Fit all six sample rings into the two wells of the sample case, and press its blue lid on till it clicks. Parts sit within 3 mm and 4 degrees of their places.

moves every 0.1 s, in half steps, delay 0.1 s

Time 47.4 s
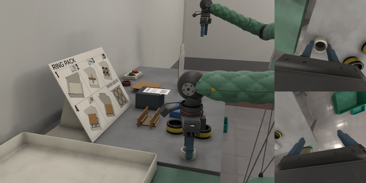C517 R618553776500600500542500591110e734546780 L536609450501600500509500600045e652540403

L502434501
L500408508e492498500
L497402528e476500502
L493412552
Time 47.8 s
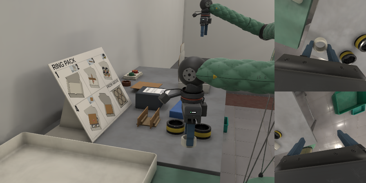C517 R618553776500600500542500591110e734545780 L536596450500600500509500600045e653539403

L486440578
L485472597500500500500e427486507
L485488606
L487494611
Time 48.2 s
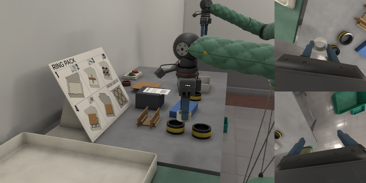C517 R618553776500600500542500591110e734545780 L533583466500600500508500600045e642537404

L489496613
L489496611e410478520
L489496611e405482526
L489498611
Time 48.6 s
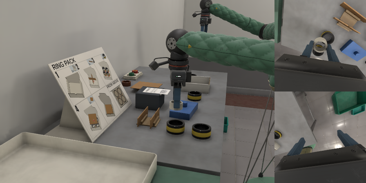C517 R618553776500600500542500591110e734545780 L530583490500600500508500600045e625532407

L491498612
L493496612
L493496610
L493496612
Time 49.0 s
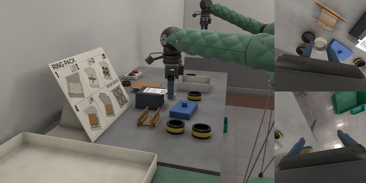C517 R618553776500600500542500591110e735545779 L527583514500600500508500600045e605526414

L495498609
L493498610
L493496610e400466573
L493496610e400468581
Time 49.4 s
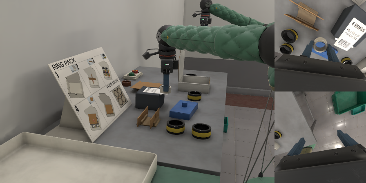C517 R618553776500600500542500591110e735545779 L525583538500600500508500600045e584520426

L492494608e405472586
Re490500501 L492498608
L490498608
L490496608
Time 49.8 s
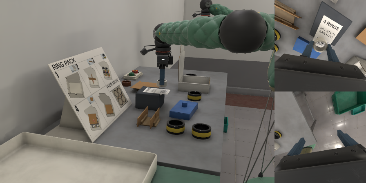C517 R618553776501600500542500591110e735545780 L523583563500600500508500600045e564514444

L490498606
L488496609
L486496609
L485498606e439492610
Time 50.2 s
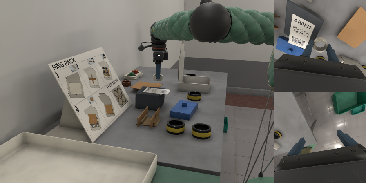C517 R618553776500600500542500591110e735544780 L521583587500600500508500600045e548510465

L483498606e444492613
L482498602e451494611
L480498603e456496613
L478496608e460498619
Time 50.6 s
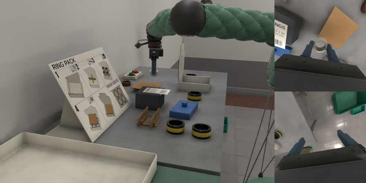C517 R618553776500600500542500591110e736544780 L517583611500600500508500600045e537508487

L477496604e467504613
L474496602e471506616
L472496603e476508616
L468496604e481508619
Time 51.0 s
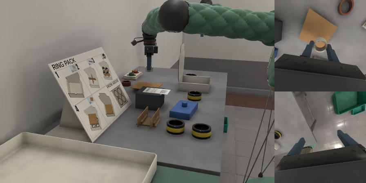C517 R618553776500600500542500591110e735544780 L512583634501600500508500600045e530507510

L467498600e486512616
L463498601e491514619
L462496597e495516619
L463494593e501514616
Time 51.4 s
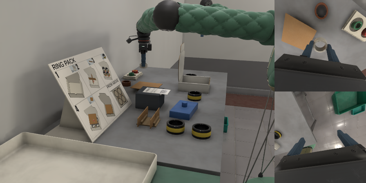C517 R618553776500600500542500591110e736544780 L505583658501600500508500600045e527508534

L462496583
L463498576
L466500565
L468500556
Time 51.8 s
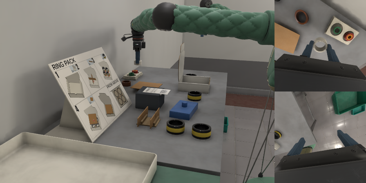C517 R618553776500600500542500591110e736544780 L496583677501600500508500600045e528510555

L471506547
L476516540e514522575
L479526531
L484530523
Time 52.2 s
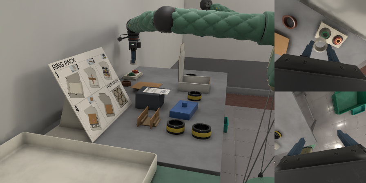C517 R618553776500600500542500591110e736544780 L490585689501600500508500600045e530513568

L490540515
L494544510
L499538502
L500524500
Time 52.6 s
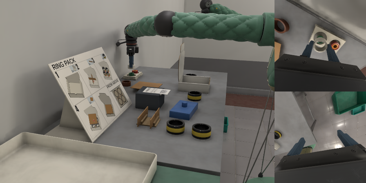C517 R618553776500600500542500591110e735544780 L487594693500600500508500600045e531519575

L501512498
L501504498
hold
hold
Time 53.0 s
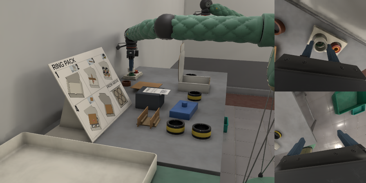C517 R618553776500600500542500591110e736544780 L487598694500600500509500600045e531521575

hold
hold
L503496495
L502496493
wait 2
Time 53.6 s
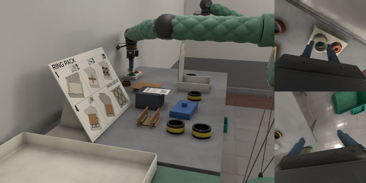C517 R618553776500600500542500591110e736544780 L487598693500600500508500600045e531521575

hold
L501498498
L501502496
L501506496
L501508498
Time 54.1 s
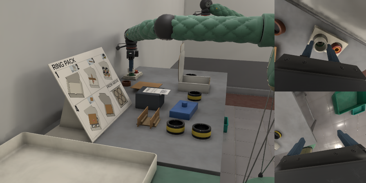C517 R618553776500600500542500591110e736544780 L487599693500600500508500600045e531521575

L501508498
L501506498e506510523
L501506498
L501506498
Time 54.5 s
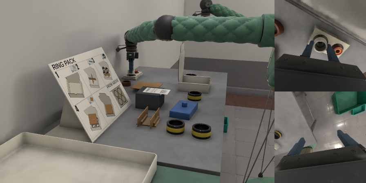C517 R618553776500600500542500591110e736544780 L487602693500600500508500600045e531522575

L501508496
L501506496
L501506498
L501508498
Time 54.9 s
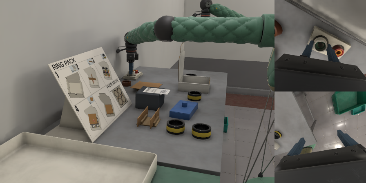C517 R618553776500600500542500591110e735544780 L487604693500600500508500600045e531523575

L501508498
L501508498
L501504498
hold
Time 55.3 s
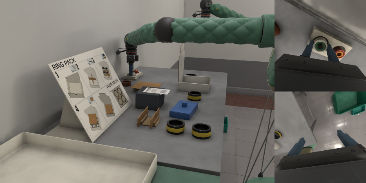C517 R618553776500600500542500591110e736544780 L487606693500600500508500600045e531525576

hold
L501498498500500500514
L501498498500500500509
hold
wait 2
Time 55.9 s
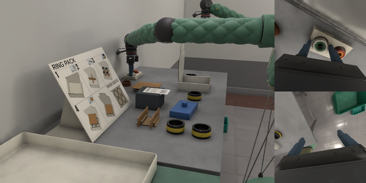C517 R618553776500600500542500591110e735544780 L487606693500600500508500600054e531525576

hold
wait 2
L501482498
L502464493
L500444471500502500500e497478490
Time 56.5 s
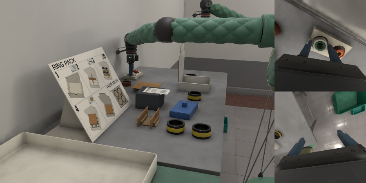C517 R618553776500600500542500591110e736544780 L487604693500600500509500600054e531524576

L500436446500506500526e491470461
L496448418500508500500e487478435
L492476396500508500500e485490421
L483492391500508500500e488502416
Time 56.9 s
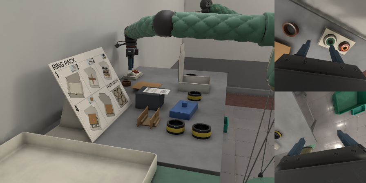C517 R618553776500600500542500591110e735544780 L487594680500600500513500599075e529517563

L478498390499508498500e491504422
L473498393499510498500
L467498393500510500500
L459496395500508500500e500510432
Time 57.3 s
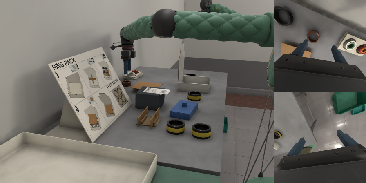C517 R618553776500600500542500591110e736544780 L481594657500600500520500598080e526515542

L457498402500508500500e502504446
L454496409500508500500
L456498421499506498500
L459502434499504498500
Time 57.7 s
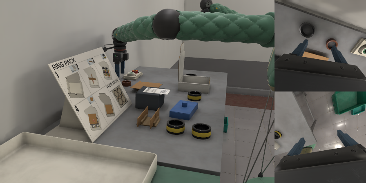C517 R618553776500600500542500591110e736544780 L471594636500600500525500597080e527515525

L467504449500504500500
L475506463e500506500
L482508474
L492510486
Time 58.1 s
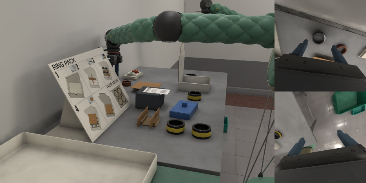C517 R618553776500600500542500591110e736544779 L464595627500600500528500596080e527517518

L498514492
L501510496
L501506496
hold
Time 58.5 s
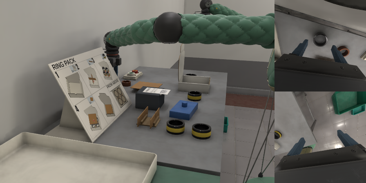C517 R618553776500600500542500591110e736544779 L463598625500600500528500596080e527518518

hold
hold
L501510498
L501526498500502500490
L501538498
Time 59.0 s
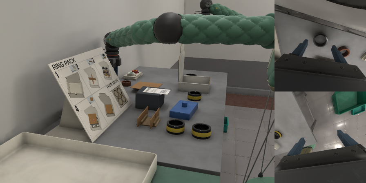C517 R618553776500600500542500591110e736544779 L463599625500600500528500596080e527519518

L500540500
L502534499
L501520498
L501506498
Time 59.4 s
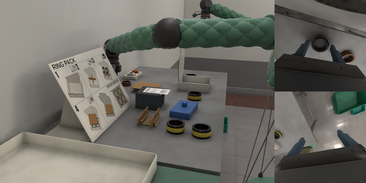C517 R618553776500600500542500591110e736544779 L463608626500600500528500596070e527523519

hold
L501496498500500500479
hold
L501498498
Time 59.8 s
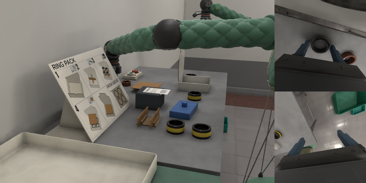C517 R618553776500600500542500591110e736544779 L463609626500600500528500596070e527524519

hold
hold
hold
L501484498e496496518
L504464499e498486515
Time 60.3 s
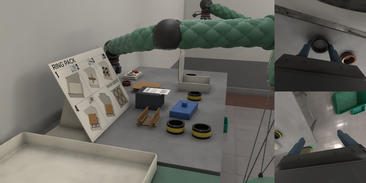C517 R618553776500600500542500591110e736544780 L463609625500600500528500596057e527524519

L511434503e499476511
L525416510e499468511
L549424526e498470517
L570448545e497480528
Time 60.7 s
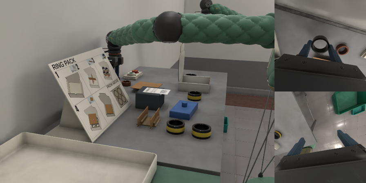C517 R618553776500600500542500591110e736544779 L467595628500600500528500596057e527517517

L579472563e495490543
L575490577
L558498590
L543498596e493510595
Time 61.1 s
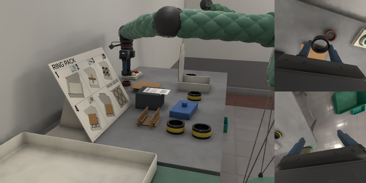C517 R618553776500600500542500591110e736544780 L483590643500600500528500596057e527513523

L530496602e496508607
L517496599e499510612
L507498595
L501496587
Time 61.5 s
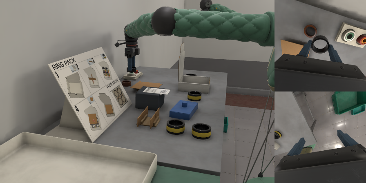C517 R618553776500600500542500591110e736544780 L488590665501600499528500596057e526513543

L499498579
L498498567e513514592
L498500561
L498502552
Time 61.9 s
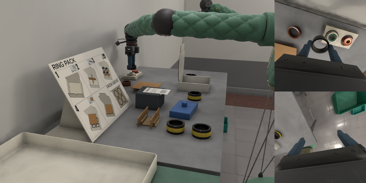C517 R618553776500600500542500591110e735544780 L488591682501600500528500596057e528515561

L499506542
L501510533
L500514523
L500518515
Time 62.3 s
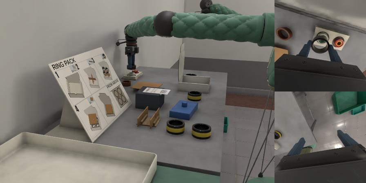C517 R618553776500600500542500591110e735544780 L488593691501600500528500596057e530518572

L500518506
L502518501
L502512499
L501504498
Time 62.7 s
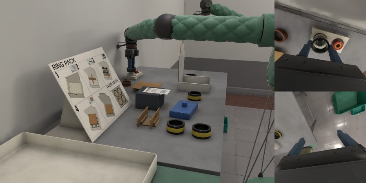C517 R618553776500600500542500591110e735544780 L487598693500600500528500596057e531521575

L501498498
hold
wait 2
L501500496
L501504496e508510521
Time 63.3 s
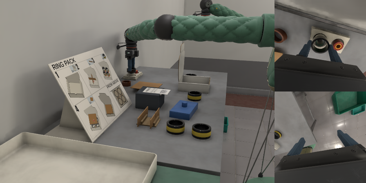C517 R618553776500600500542500591110e735544780 L487598693500600500528500596057e531522575

L501508496e506512523
L501506498
L501508498
L501506498
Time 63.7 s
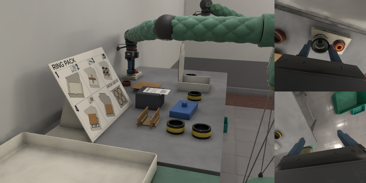C517 R618553776500600500542500591110e736544780 L487601693500600500528500596057e531522575

L501506498
L501506498
L501508498
L501506496
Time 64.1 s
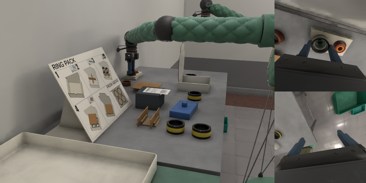C517 R618553776500600500542500591110e736544780 L487603693500600500528500596057e531523575

L501506496
L501506498
L501508498
L501506498
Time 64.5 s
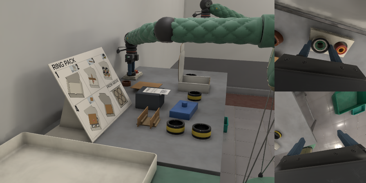C517 R618553776500600500542500591110e736544780 L487605693500600500528500596057e531524575

L501502498
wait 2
L501498496500500500514
L501498496500500500509
hold
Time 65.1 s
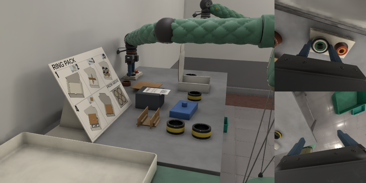C517 R618553776500600500542500591110e736544780 L487606693500600500528500596057e531525576

hold
hold
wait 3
L501482498
L503468495
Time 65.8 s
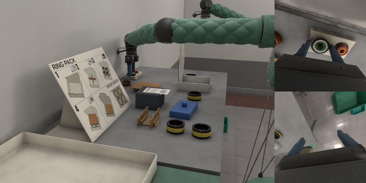C517 R618553776500600500542500591110e736544780 L487606693500600500528500596066e531525576

Re484512500 L504448478e499478496
L505438457501500502510e493468473
L499448430e487478445
L494474408e485496431
